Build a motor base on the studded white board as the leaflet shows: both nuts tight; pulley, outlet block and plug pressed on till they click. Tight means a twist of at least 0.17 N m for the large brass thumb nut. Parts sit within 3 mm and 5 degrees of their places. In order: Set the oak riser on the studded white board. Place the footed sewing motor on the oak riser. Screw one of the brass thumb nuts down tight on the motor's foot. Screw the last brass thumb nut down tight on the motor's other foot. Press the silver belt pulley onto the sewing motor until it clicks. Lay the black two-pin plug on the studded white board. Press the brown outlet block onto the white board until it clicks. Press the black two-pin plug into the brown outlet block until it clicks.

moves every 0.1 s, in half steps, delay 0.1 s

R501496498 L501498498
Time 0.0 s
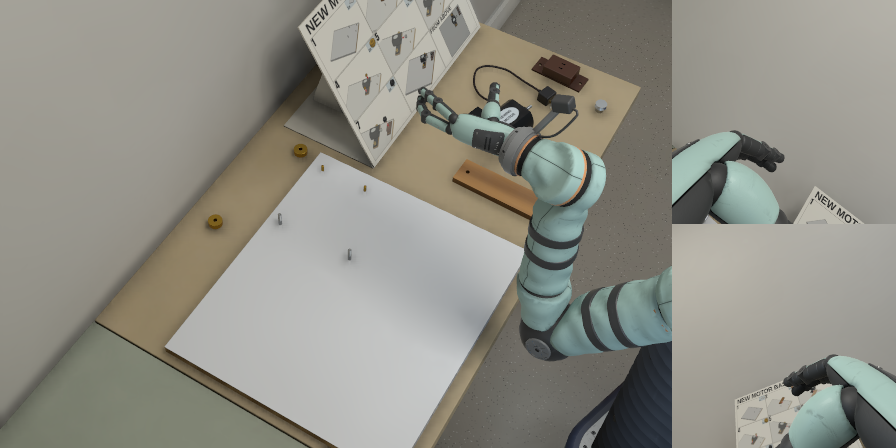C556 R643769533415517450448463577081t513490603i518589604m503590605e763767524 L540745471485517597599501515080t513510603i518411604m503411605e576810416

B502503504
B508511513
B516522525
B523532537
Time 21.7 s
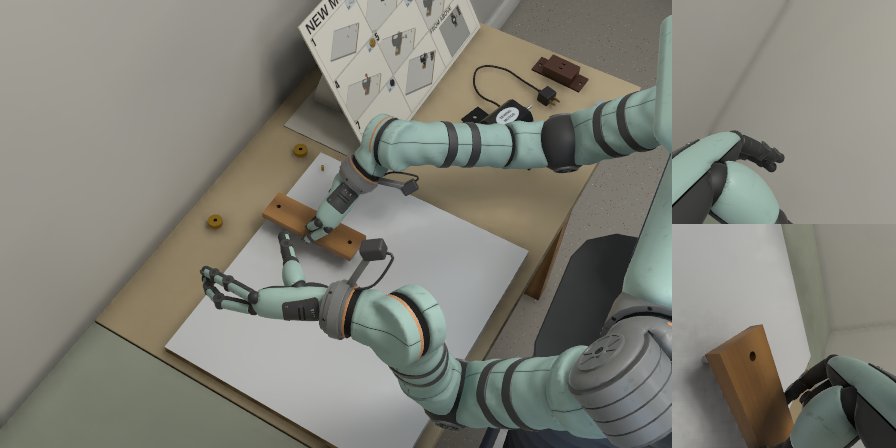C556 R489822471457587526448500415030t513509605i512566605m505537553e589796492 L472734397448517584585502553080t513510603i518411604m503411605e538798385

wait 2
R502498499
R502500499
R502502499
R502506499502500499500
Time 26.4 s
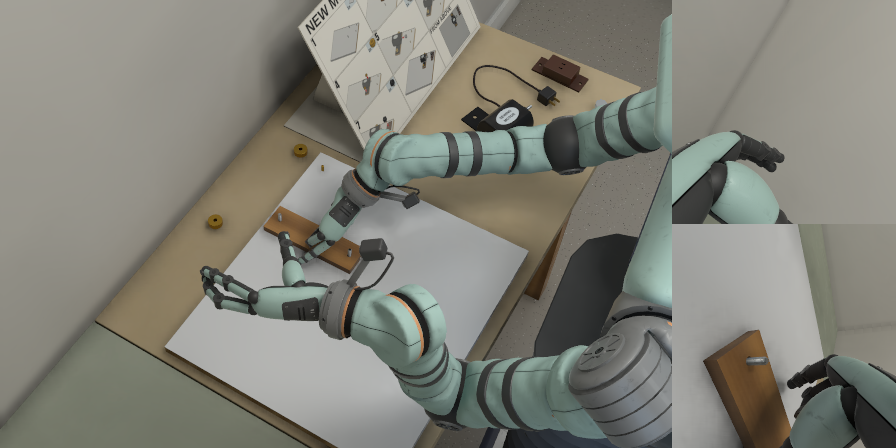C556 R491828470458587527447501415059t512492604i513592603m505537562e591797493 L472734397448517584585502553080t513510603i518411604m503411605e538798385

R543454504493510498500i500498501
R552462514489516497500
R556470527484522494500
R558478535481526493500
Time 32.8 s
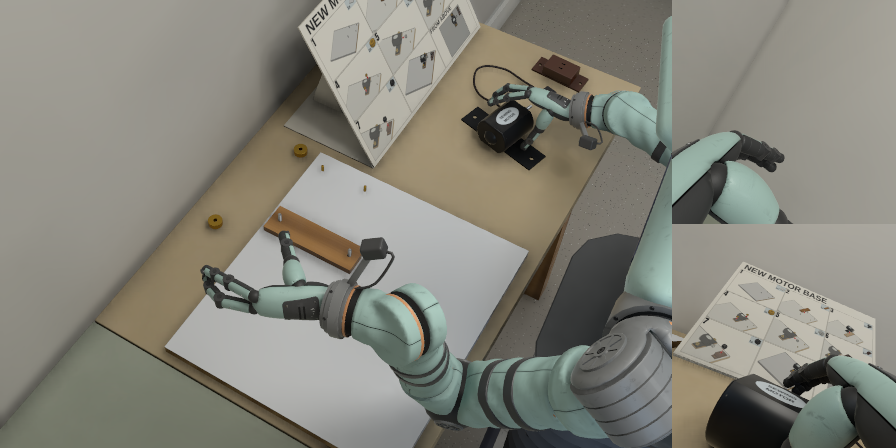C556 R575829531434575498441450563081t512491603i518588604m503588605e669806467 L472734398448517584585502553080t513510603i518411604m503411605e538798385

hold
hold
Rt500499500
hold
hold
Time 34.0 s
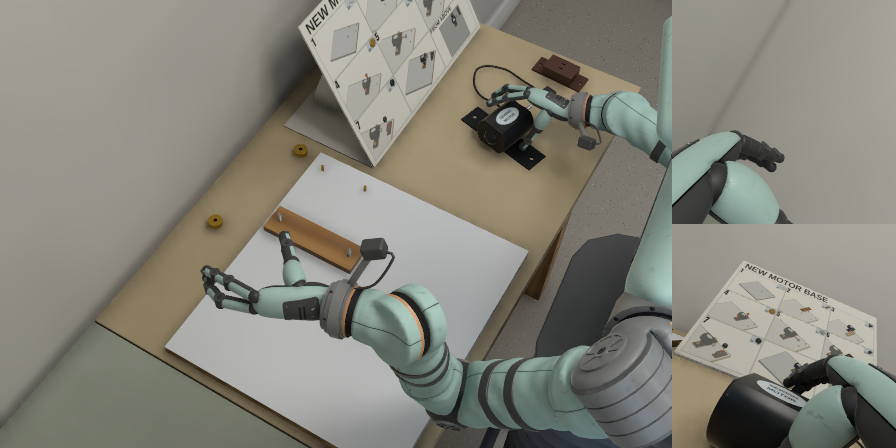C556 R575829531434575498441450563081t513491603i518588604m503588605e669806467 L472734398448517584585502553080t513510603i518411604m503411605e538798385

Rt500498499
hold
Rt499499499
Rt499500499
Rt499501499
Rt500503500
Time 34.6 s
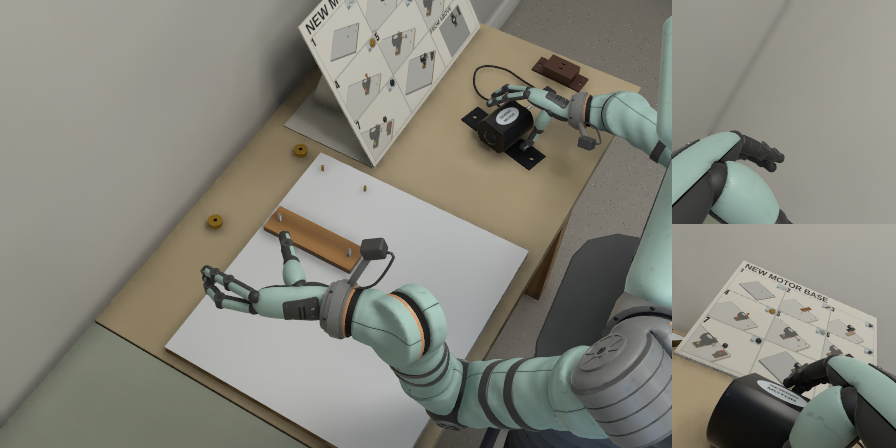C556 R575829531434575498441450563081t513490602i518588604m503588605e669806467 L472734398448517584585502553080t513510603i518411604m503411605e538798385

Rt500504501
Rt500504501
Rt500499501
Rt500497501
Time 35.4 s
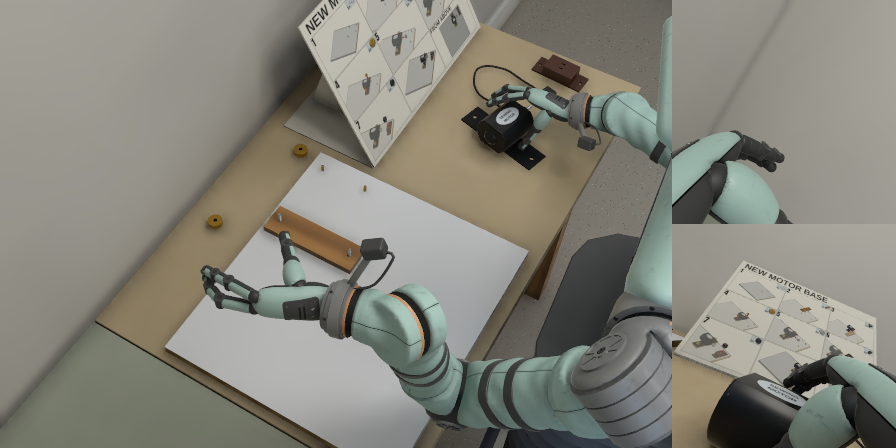C556 R575829531434575498441450563081t514492604i518588604m503588605e669806467 L472734398448517584585502553080t513510603i518411604m503411605e538798385

Rt499496499
hold
Rt498496498
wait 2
Rt496497498
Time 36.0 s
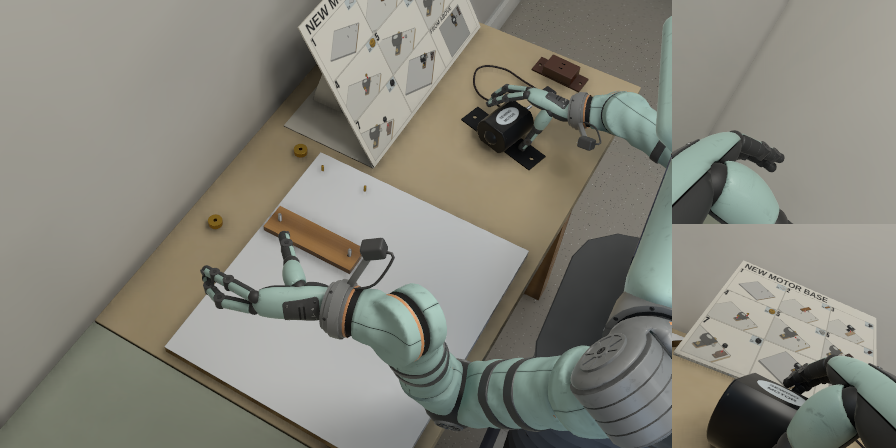C556 R575829531434575498441450563081t514491603i518588604m503588605e669806467 L472734398448517584585502553080t513510603i518411604m503411605e538798385

Rt496498499
R500498500t497499499
Rt499499499
hold
Rt499500500
Rt497501500
Rt499504502i500491501m500494500
Rt500504502
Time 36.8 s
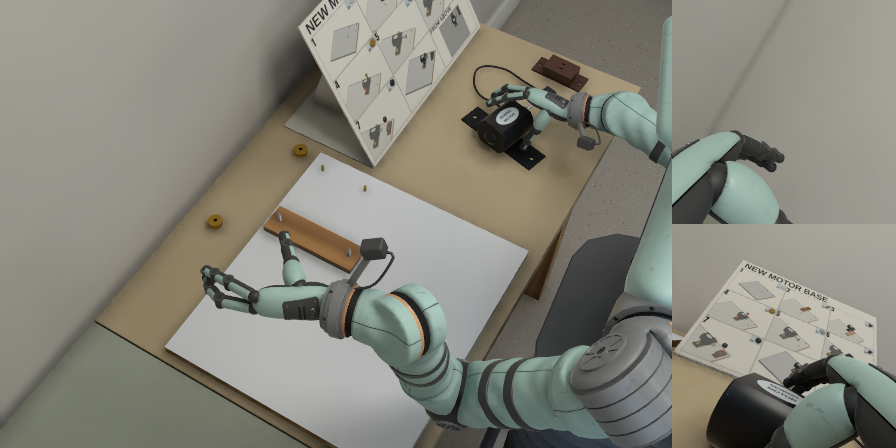C556 R574829532434575498441450563081t512490602i518587604m503588605e669806467 L472734398448517584585502553080t513510603i518411604m503411605e538798385

Rm500494501
Rt500502501i500494500m500494500
Rt500506500i500495500m500495500
Rt500505500i500495500m500495500
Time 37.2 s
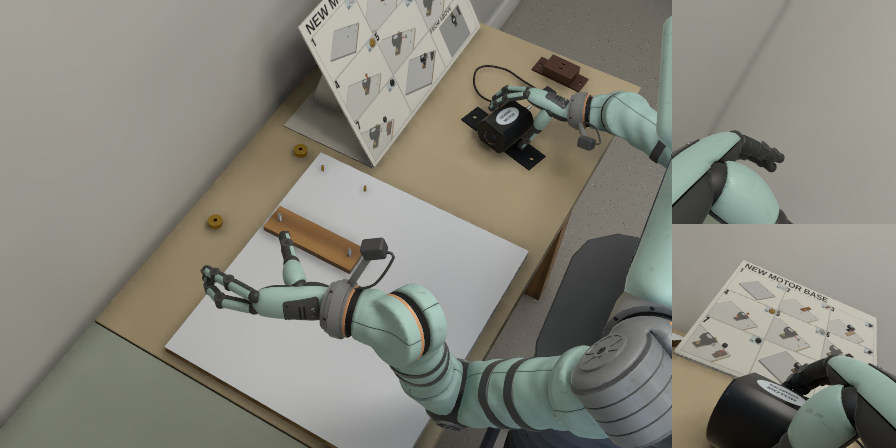C556 R575829532434575498441450563072t513494605i518577605m503580605e669806467 L472734398448517584585502553080t513510603i518411604m503411605e538798385

Rt500504500i500501500m500495500
Rt500504500i500501500m500495500
Rt500501500i500498500m500499500
Rt500517501i500487500m500495500
Rt501534497i499476498m500489498
Rt503546492i499470496m500484498
hold
Rt503545490i500470495m501484497
hold
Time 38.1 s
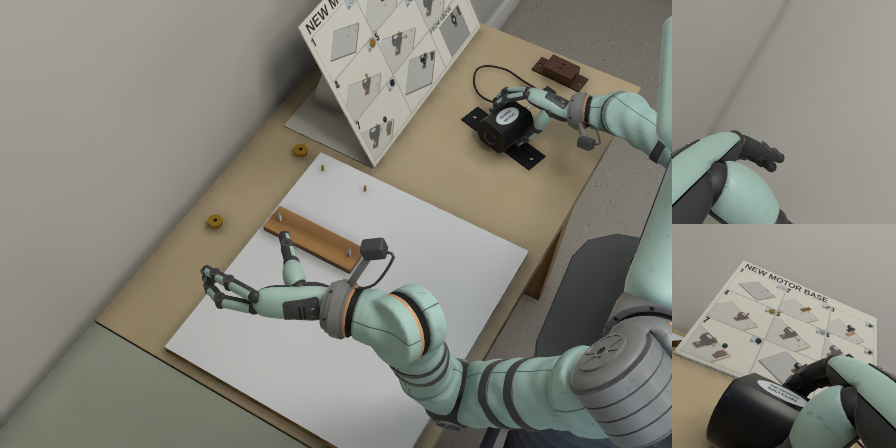C556 R575829532434575498441450563061t513501605i518575605m504575605e669806467 L472734398448517584585502553080t513510603i518411604m503411605e538798385

hold
R501490498
R501482498
R501470498
R501456496
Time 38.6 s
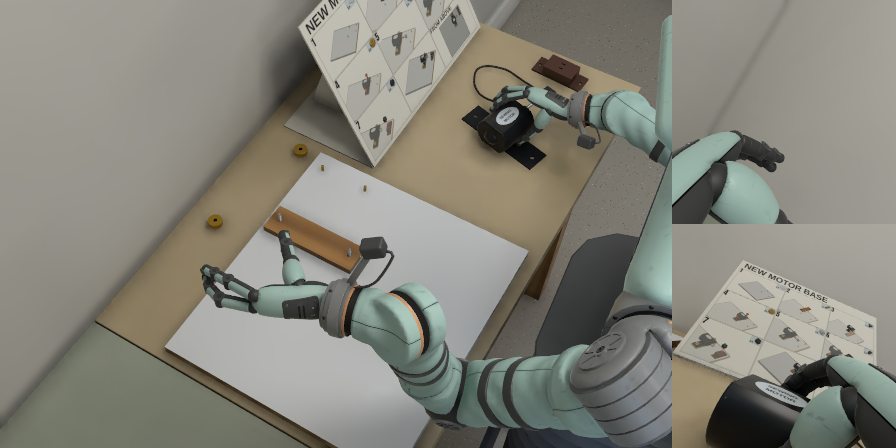C556 R574827532434575498441450563061t510500605i519574605m504575605e669806467 L472734398448517584585502553080t513510603i518411604m503411605e538798385

R495452489
R488446481501498502500t508546491i498472495
R474450470501496502500e490504503
R461462460500496500500e490504509
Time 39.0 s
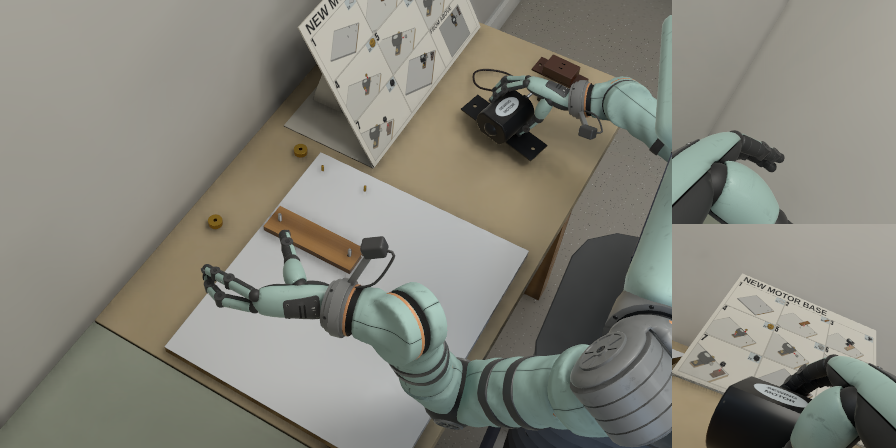C556 R571818528434575497440450562061t511500605i518573605m504574605e668806467 L472734398448517584585502553080t513510603i518411604m503411605e538798385

R450472450500494500500e483508505
R443476444501494502500e477510507
R440478441501494502500e477510513
R440478441500492500500e473512514
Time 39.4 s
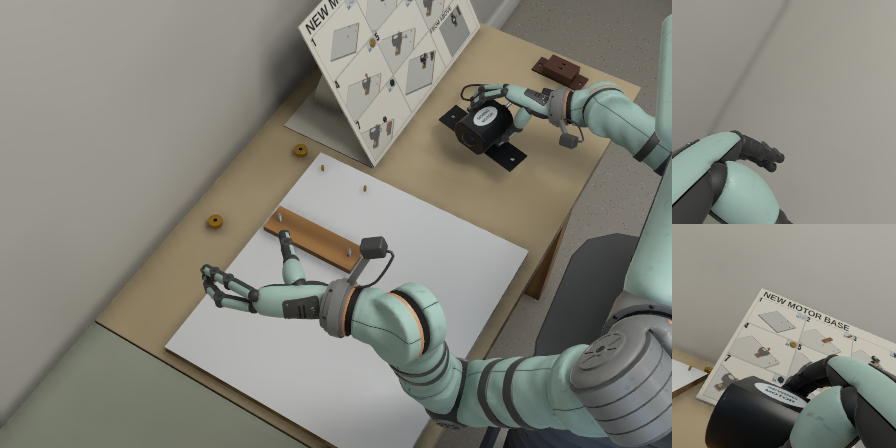C556 R558814517434575494438450560061t512500605i517573605m504574605e663809468 L472734398448517584585502553080t513510603i518411604m503411605e538798385

R438480441500492500500e464512513
R439482443501494502500e462512518
R437484444501494502500t507546490m500486498e459512525
R436484446500492500500e453512523
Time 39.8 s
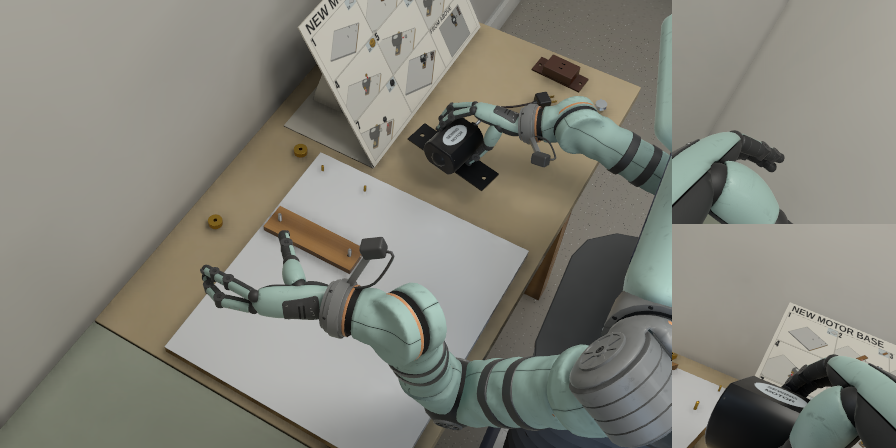C556 R546812506434575492435449557061t512500605i517573605m503574605e657811470 L472735398448517584585502553080t513510603i518411604m503411605e538798385

R434486449500492500500e446510522
R434488449500492500500e444508523
R433490451500492500500e443506532
R432492454500492500500t503546490e439502533
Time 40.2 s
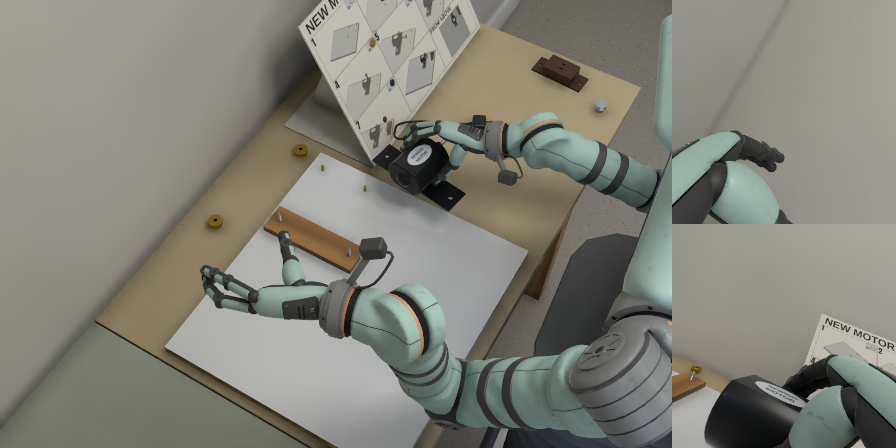C556 R529811493435575488432450553061t515500605i517574605m503573605e643813476 L472734398448517584585502553080t513510603i518411604m503411605e538798385

R430494456500494500500e436500530
R429494457499494502500e433496528
R429496459499492502500e430494525
R430498461500492500500e427492522
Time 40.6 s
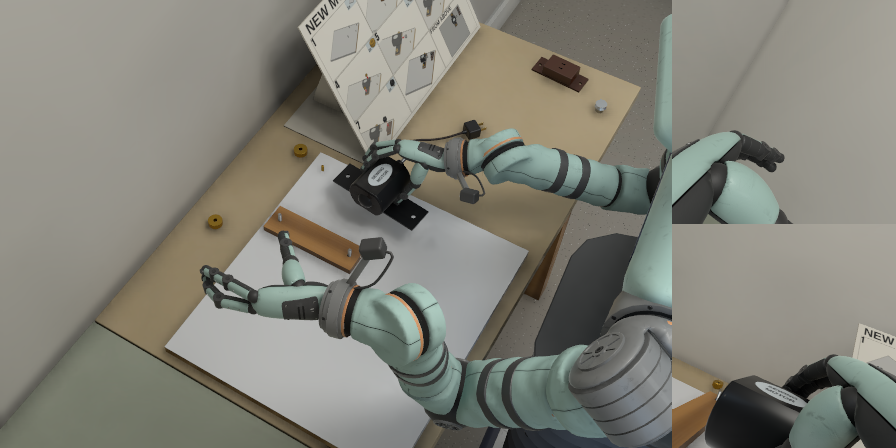C556 R512812483435575484429449550061t514500605i517573605m503573605e628813481 L472734398448517584585502553080t513510603i518411604m503411605e538798385

R430500462500494500500e427488522
R431500464500494500500t503546490e426482526
R436498469500494500500e432478525
R448496474500494500500e442478522
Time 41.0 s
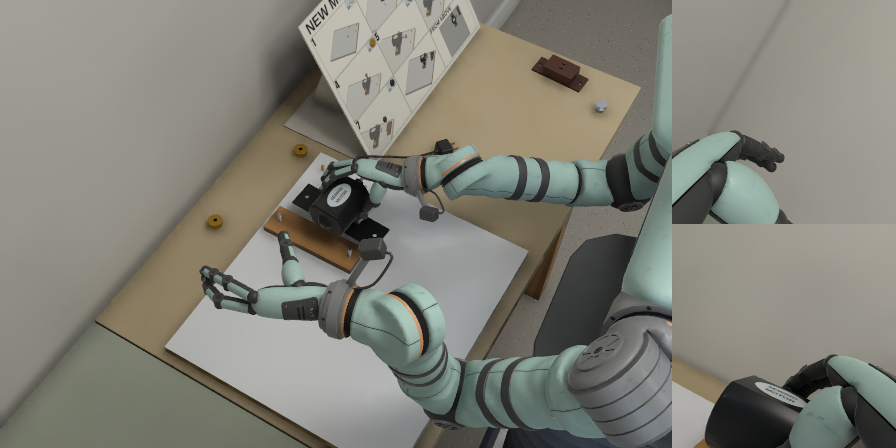C556 R498814476437575482427450546061t514500605i517573605m503574605e616811484 L472735398448517584585501553080t513510603i518411604m503411605e538798385

R463496482e458482513
R478494490e472490504
R492492494
R501492498500498500500
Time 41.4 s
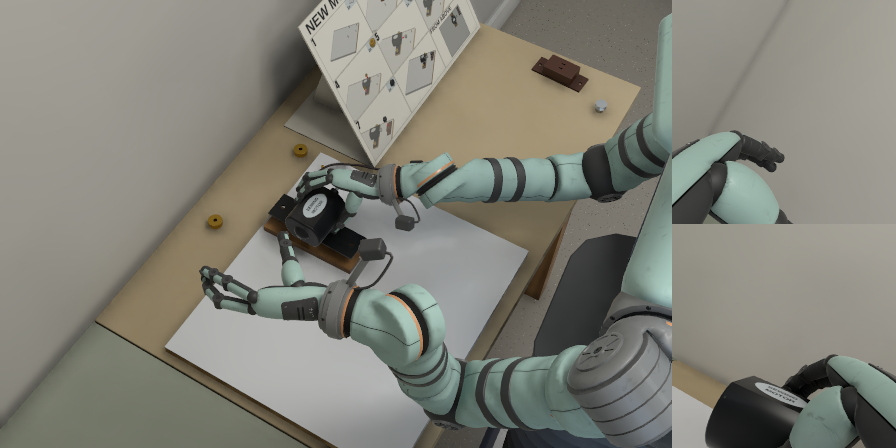C556 R490815472437575481426450545061t513500605i517573605m503574605e606807486 L472735398448517584585501553080t513510603i518411604m503411605e538798385

hold
Rt503546490
hold
hold
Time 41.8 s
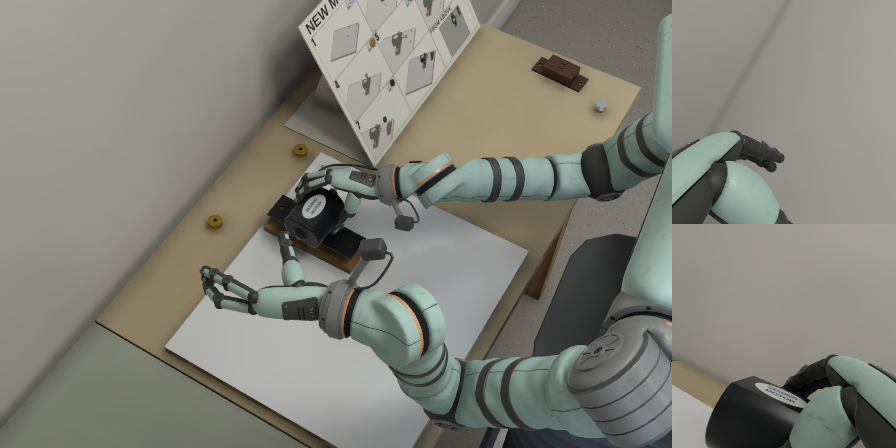C556 R490815472437575480426450544061t512500605i517573605m503574605e606807487 L472735398448517584585502553080t513510603i518411604m503411605e538798385

hold
R504494501497500503500
R502498501493498506500
R500500500493498506500
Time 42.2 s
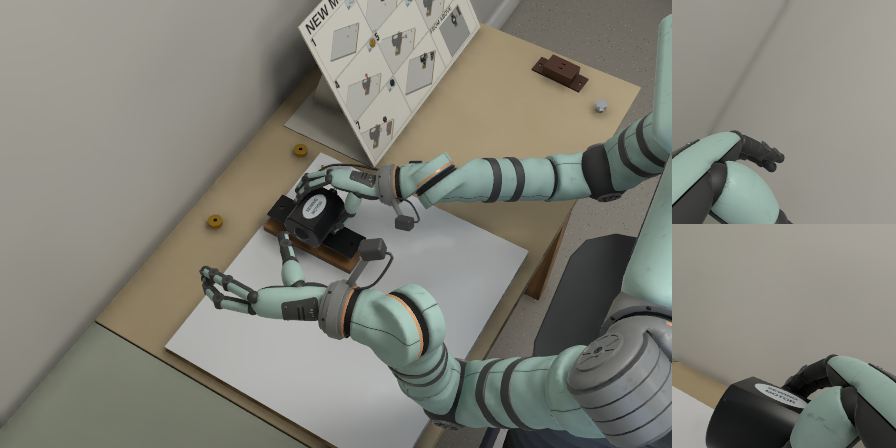C556 R489816472436574478426449545061t511500604i517573605m503574605e607807487 L472735398448517584585501553080t513510603i518411604m503411605e538798385

R502500499493498504500
R504496499
hold
Rt507546491
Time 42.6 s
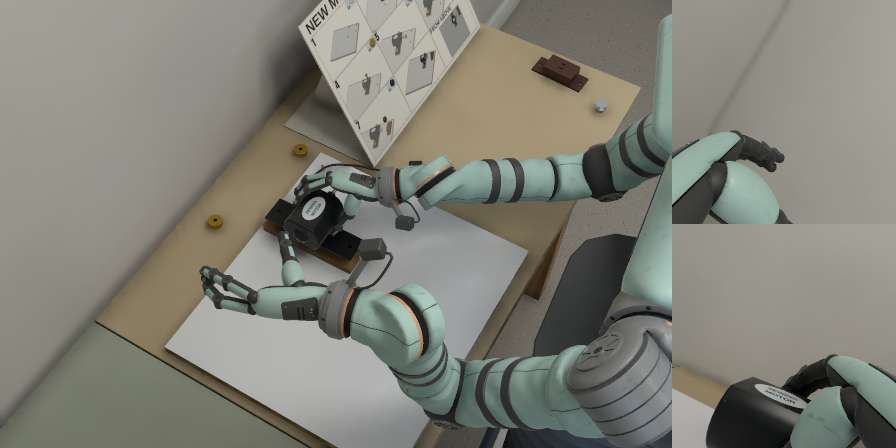C556 R489817472435572475427450546061t510500604i517573605m503574605e607808487 L472735398448517584585501553080t513510603i518411604m503411605e538798385

hold
hold
hold
hold
R504490501
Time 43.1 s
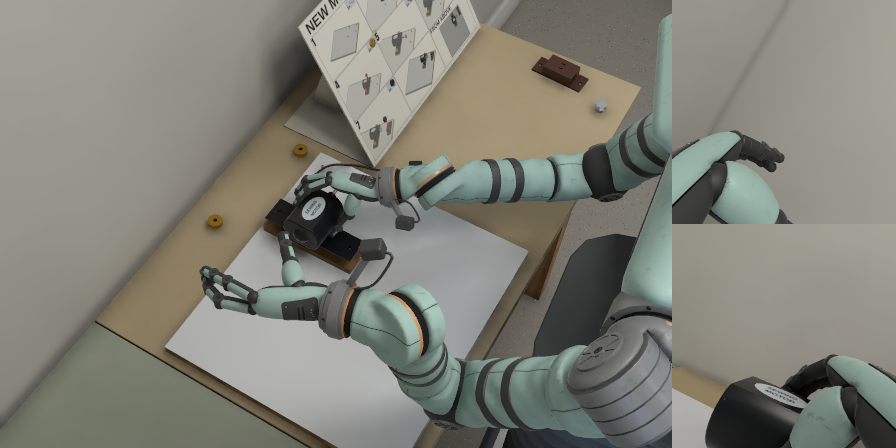C556 R489817473435572475427450546061t512500605i517573605m503574605e607808487 L472735398448517584585501553080t513510603i518411604m503411605e538798385

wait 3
R504492499
R504494499
R504498499
R504500499500498500500
R504500499
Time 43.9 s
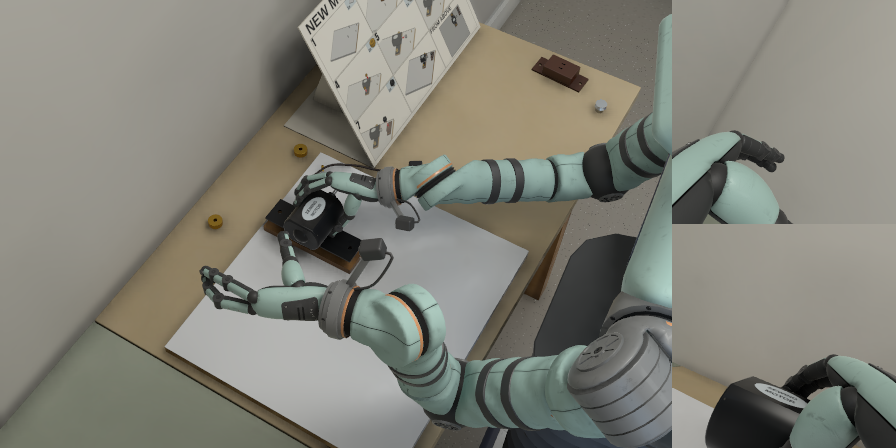C556 R489817472435572475427450546061t512500605i517573605m503574605e607808486 L472735398448517584585501553080t513510603i518411604m503411605e538798385

R504500499
R504500499
R504500499
R504502501
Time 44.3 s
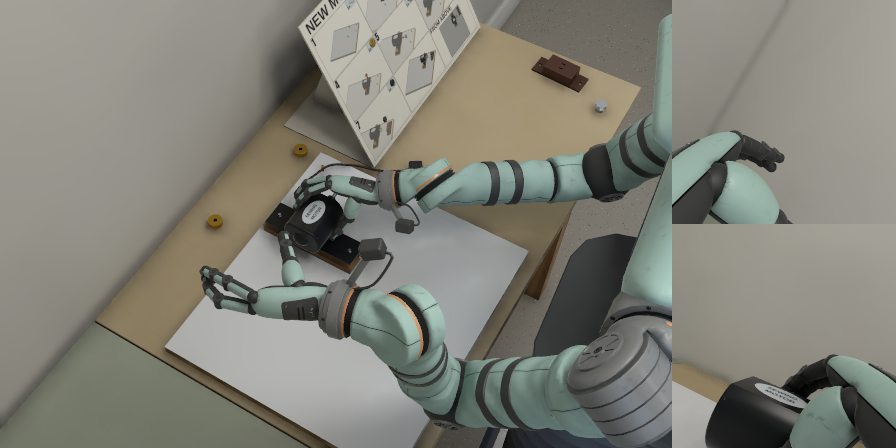C556 R489819472435572475426450545061t512500605i517573605m503574605e607808486 L472735398448517584585501553080t513510603i518411604m503411605e538798385

R504502501
R504500501
R504498499
hold
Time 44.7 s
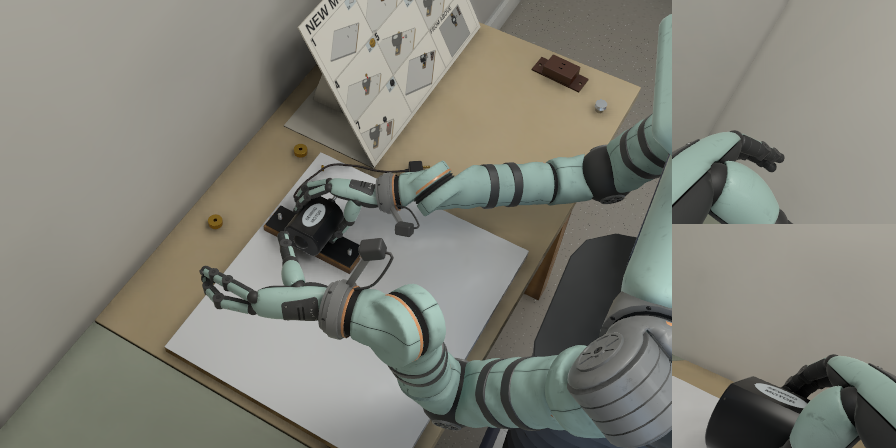C556 R489821472435572475426450545061t512500605i517573605m503574605e608808486 L472735398448517584585501553080t513510603i518411604m503411605e538798385

hold
R502498499t504537496i500479498m500490499
Rt501513501i500493500m500496500
Rt500499500i500501500m500501500
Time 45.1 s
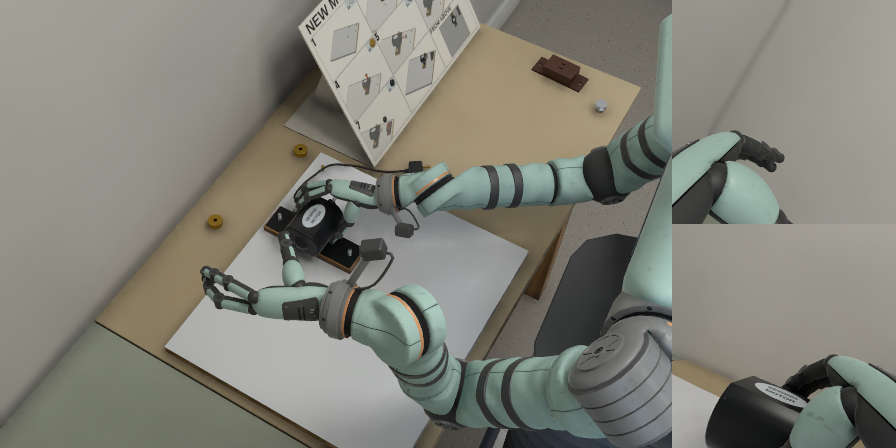C556 R489822472435572475427450545062t512500605i517574605m502574605e608808486 L472734398448517584585502553080t513510603i518411604m503411605e538798385

Rt500499500i500501500m500501500
Rt500499500i500502500m500502500
Rt500499500i500502500m500502500
Rt500496500i500507500m500507500
Rt501493499i500511500m501512500
Ri501510499
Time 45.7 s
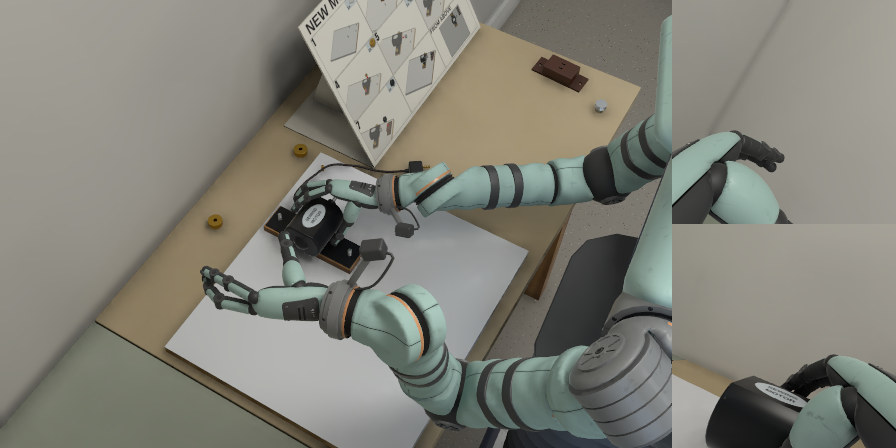C556 R489822472435572475426450545078t512492604i517583605m503583606e608808486 L472735398448517584585502553080t513510603i518411604m503411605e538798385

Rt501498499
hold
hold
hold
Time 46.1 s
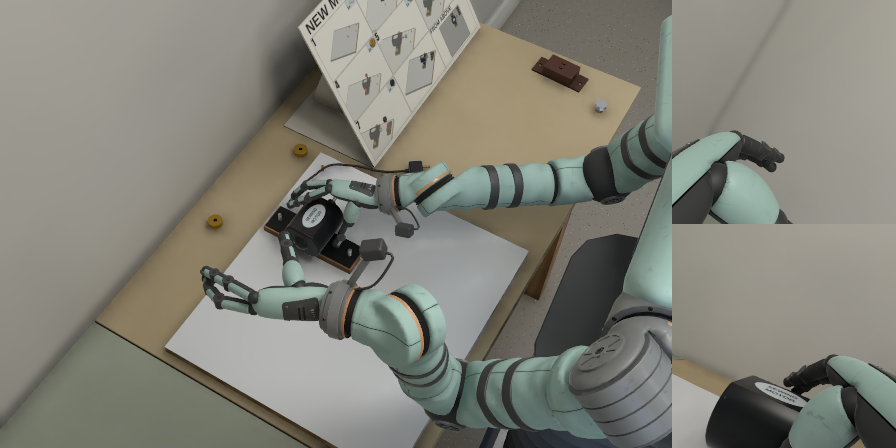C556 R489822472435572475426450545081t513491603i518589604m503588606e608808486 L472734398448517584585502553080t513510603i518411604m503411605e538798385

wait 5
R507490502
R514484504
R525472507
R534460511
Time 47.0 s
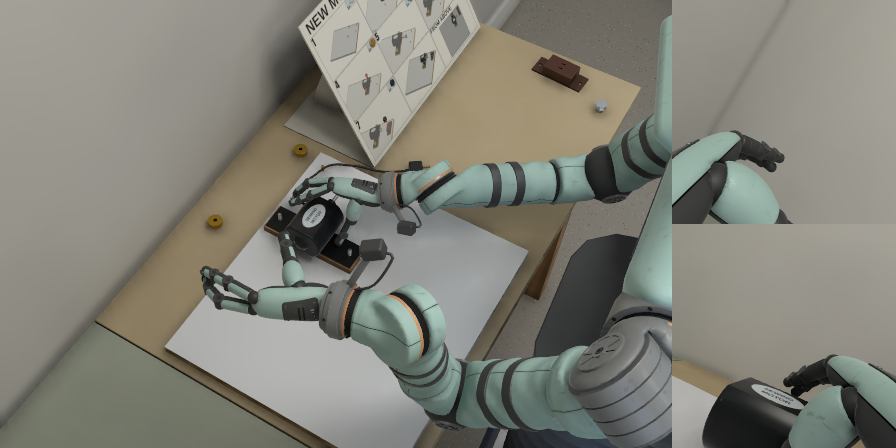C556 R490820473435572475426450545081t513490603i518589604m503588606e609808487 L472735397448517584585501553080t513510603i518411604m503411605e538798385

R540454515
R540456515
R533462511
R523472508e513494521
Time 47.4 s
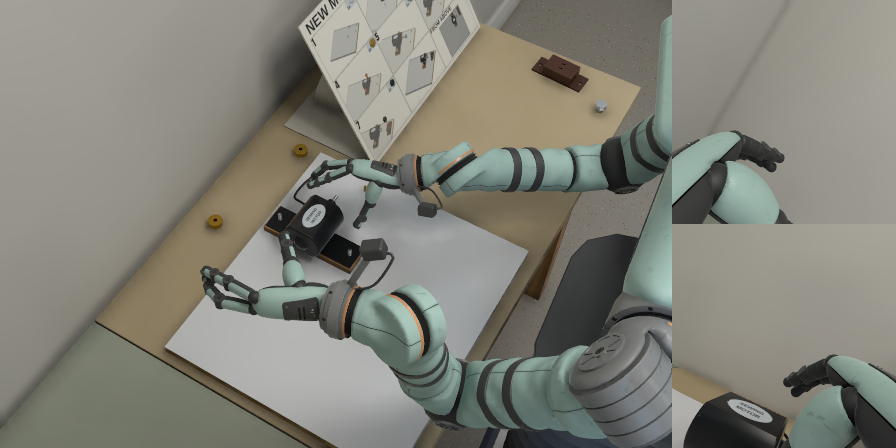C556 R499811476435572475426450545081t513490603i518589604m503588606e616808492 L472734398448517584585502553080t513510603i518411604m503411605e538798385

R514484504
R504492501
hold
hold
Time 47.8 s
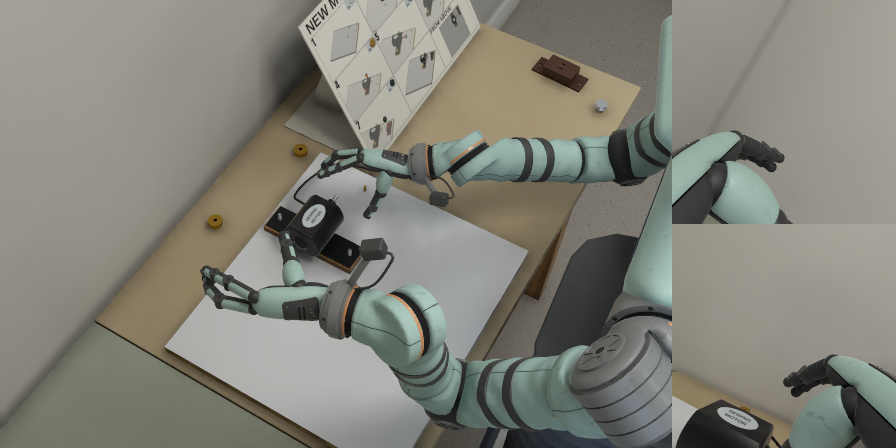C556 R501808477435572475426450545081t513490603i518589604m503588606e617807494 L472734398448517584585502553080t513510603i518411604m503411605e538798385

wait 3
Ri499500500m500488500
Rt500499500i497500499m500463488
Ri496500499m501452467
Ri496501499m502466461
Rm501486470
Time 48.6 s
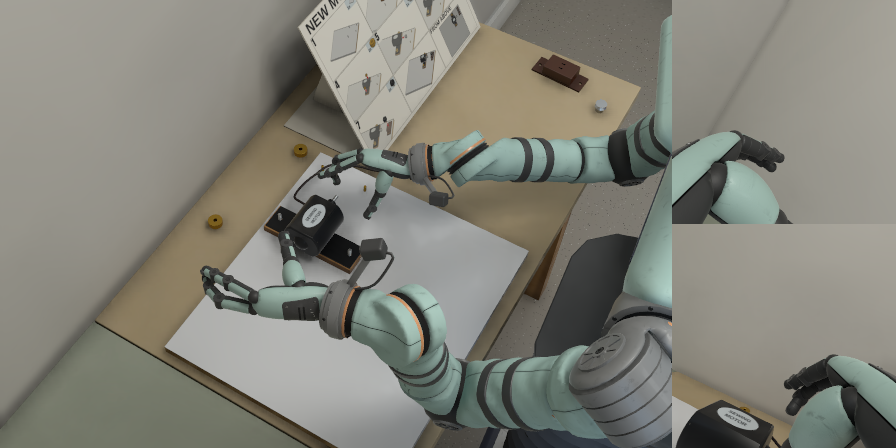C556 R501808477435572475426450545066t513490603i515586605m504551592e617807494 L472734398448517584585502553080t513510603i518411604m503411605e538798385

Rm501497487
Rm500499495
hold
hold
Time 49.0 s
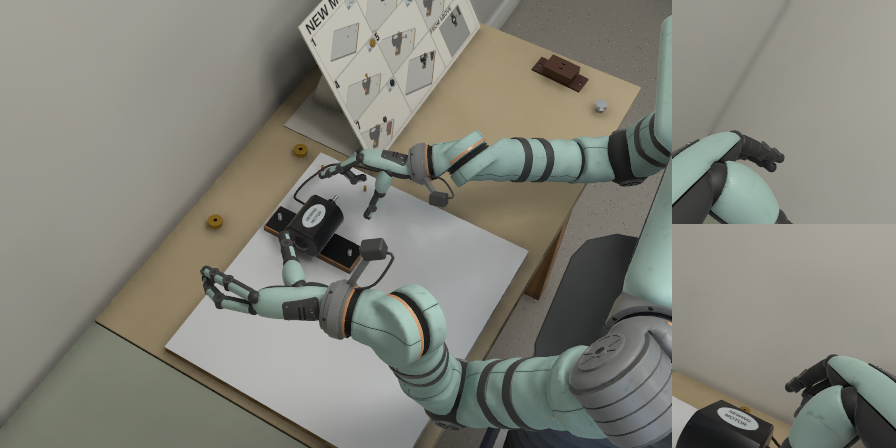C556 R501808477435572475426450545060t513489603i513587605m505537562e617807494 L472734398448517584585502553080t513510603i518411604m503411605e538798385

hold
hold
hold
Ri500503499
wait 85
R502498499
hold
hold
hold
hold
hold
B500502506
B501506520
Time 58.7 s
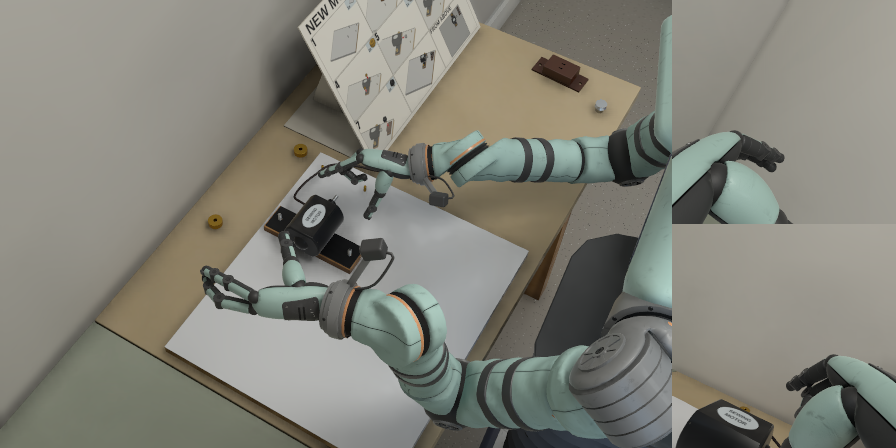C556 R501808477435572475426450545060t513489603i513588604m505537562e616807494 L472734397448517583585502553080t513510603i518411604m503411605e538798384

R499496498 B502511536
B503516550
B503520560
B503521565
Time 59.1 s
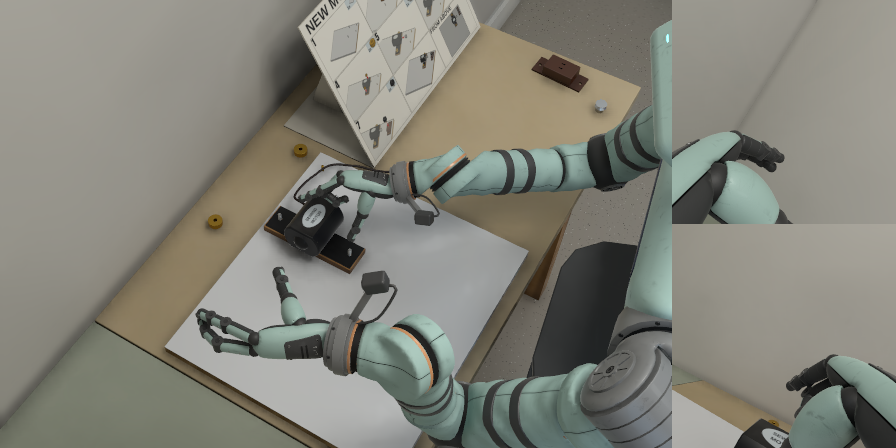C556 R490808458439572467421450536060t513489603i513588604m505537562e600807487 L471734375438517576578502563080t513510603i518411604m503411605e538798367

B503520565
B502518559
B502515548
B502511533
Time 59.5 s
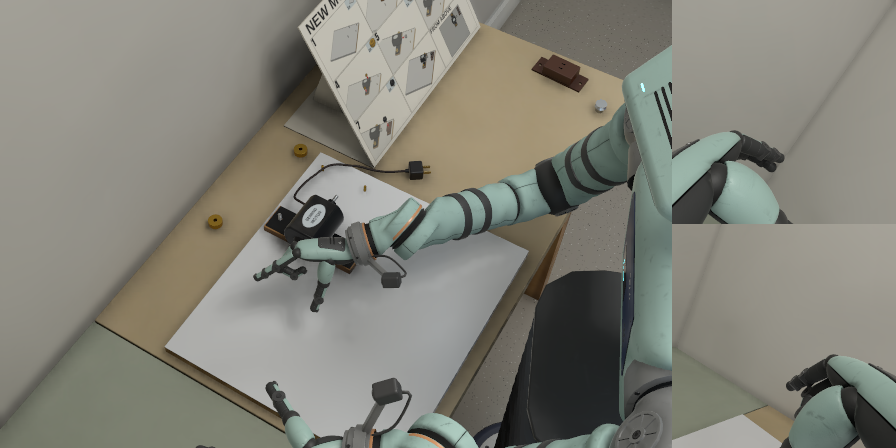C556 R478808425446572456416450521060t513489603i513588604m505537562e581807476 L474735340425517564565501576080t513510603i518411604m503411605e541798347

B501506517
hold
hold
hold
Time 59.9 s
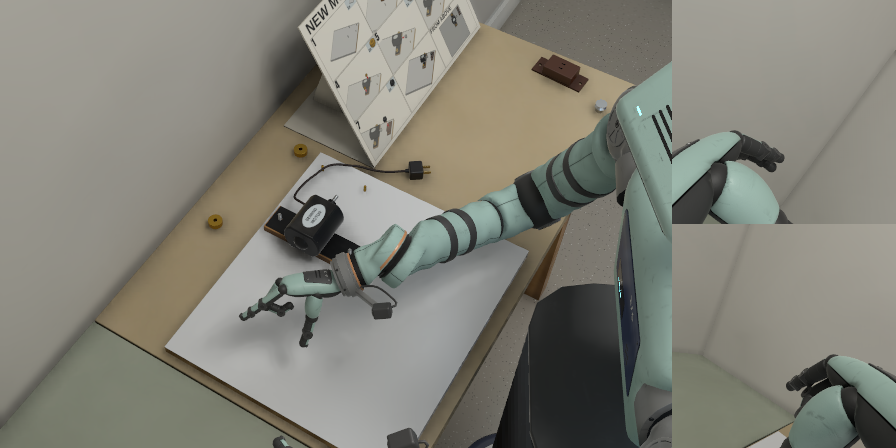C556 R476808416448572454415450517060t513489603i513588604m505537562e578807474 L476735332422517560561501579080t513510603i518411604m503411605e542798343

hold
R501498498
hold
hold
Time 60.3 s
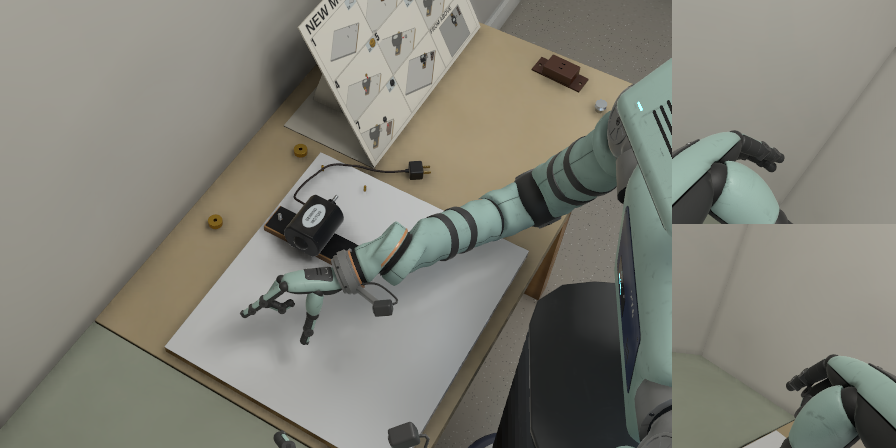C556 R476808417448572454415450517060t513489603i513588604m505537562e578807474 L476734332422517560561501579080t513510603i518411604m503411605e542798343

hold
hold
hold
L502496501
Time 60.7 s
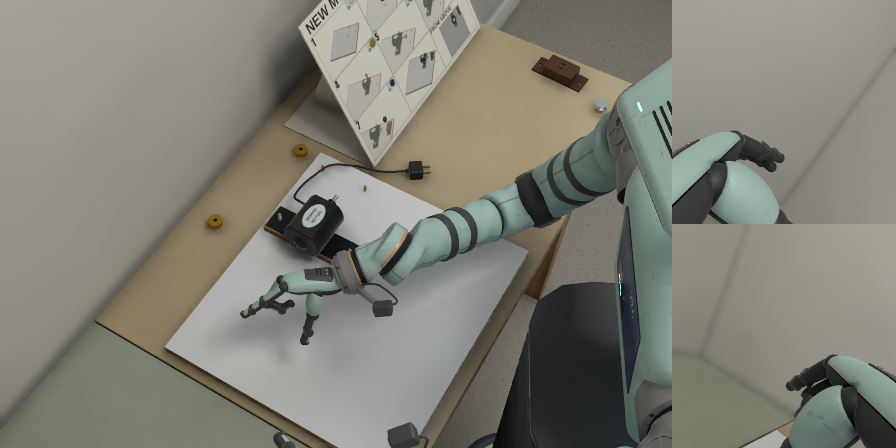C556 R476808417448572454415450517060t513489603i513588604m505537562e578807474 L476734332422517560561502579080t513510603i518411604m503411605e542798343

L502488512499504502500
L500472535494510508500e492496486
L499456567489518512500e485492471
L501448600484528515500e476486463
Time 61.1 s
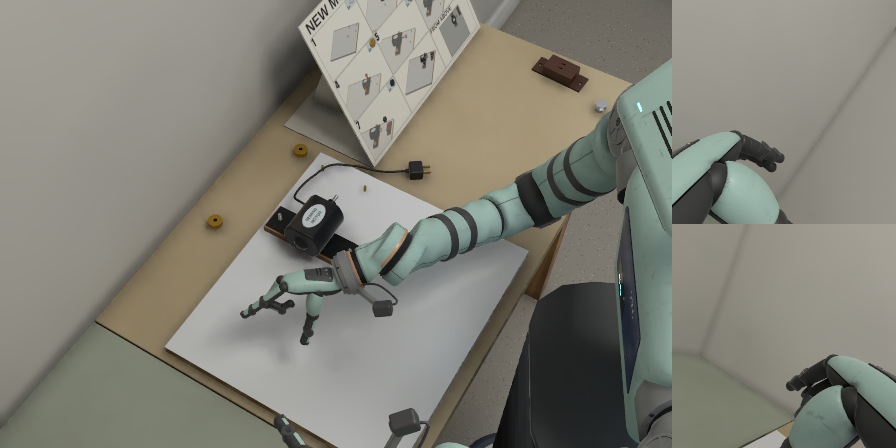C556 R476808417448572454415450517060t513489603i513588604m505537562e578807474 L476729341426516565566508574080t513510603i518411604m503411605e540796341

L510450631480538516500e472482454
L519468655475544514500e469476445
L533496672470548511500e468470436
L542536675465550502500e471466431
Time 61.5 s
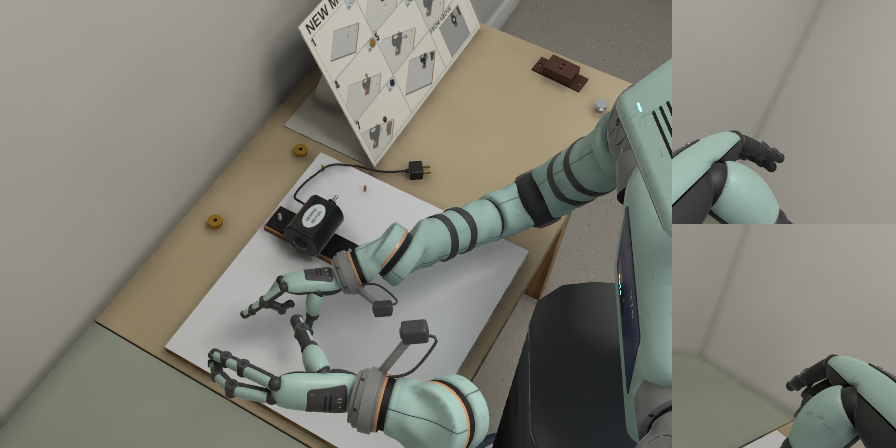C556 R476808417448572454415450517060t513489603i513588604m505537562e578807474 L479723369443521579581525552080t513510603i518411604m503411605e535793333

L548578661462550493500e472460429
L551620635457544484500e478456425
L548652598457536475500e482456426
L543666558458528471500e487454429
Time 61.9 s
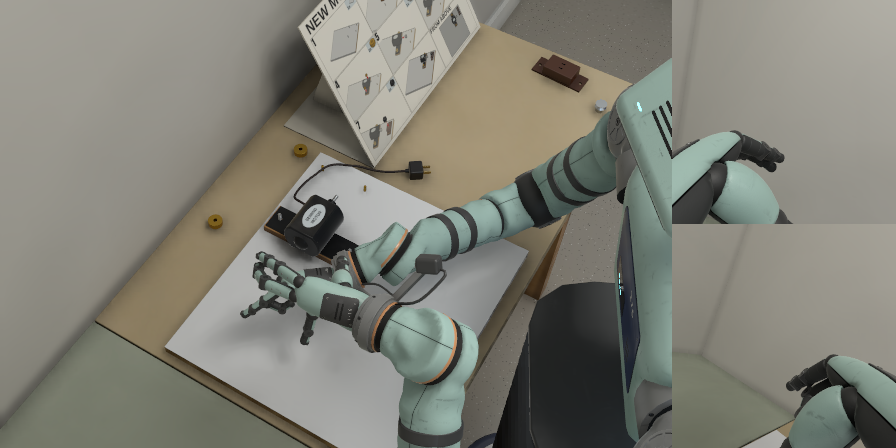C556 R476808417448572454415450517060t513489603i513588604m505537562e578807474 L491749404476552582596526511080t513510603i518411604m503410605e528782316

L535668521459520468500e491456434
L529652493464512469500e495460443
L523626479471506473500e497464455
L517594474479502479500e498472467
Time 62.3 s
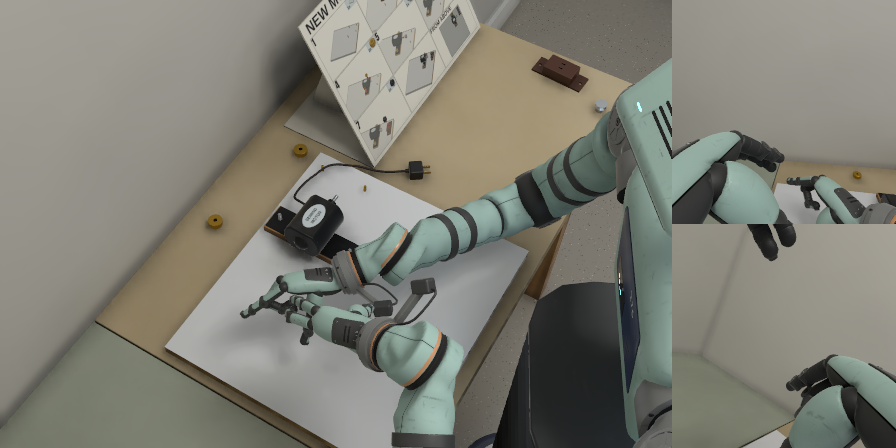C556 R476808417448572454415450517060t513489603i513588604m505537562e578807474 L497780405495573568600508498080t513510603i518411604m503410605e528776306

L513558479486500488500e498482480
L505522490e498490492
L503502497498500499500
hold
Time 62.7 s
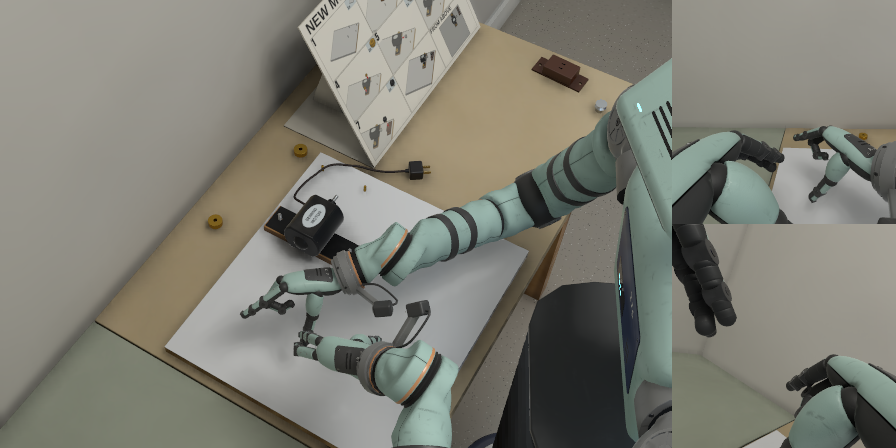C556 R476808417448572454415450517060t513489603i513588604m505537562e578807474 L499792401501579562600500498080t513510603i518411604m503410605e528772301

hold
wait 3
L502494501
hold
L504496499
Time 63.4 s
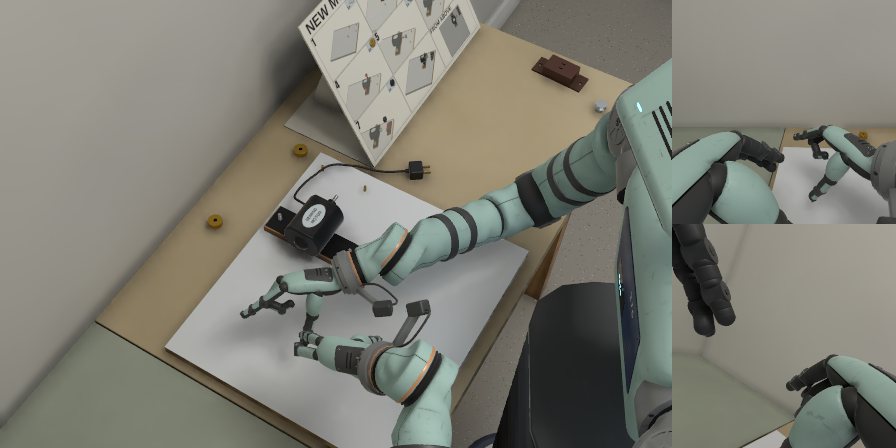C556 R476808417448572454415450517060t513489603i513588604m505537562e578807474 L499791402501579562600500497080t513510603i518411604m503410605e527772301

hold
hold
hold
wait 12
R497496511503502497500t500507502i500498501 L492504507t500498501i500502501m500502500
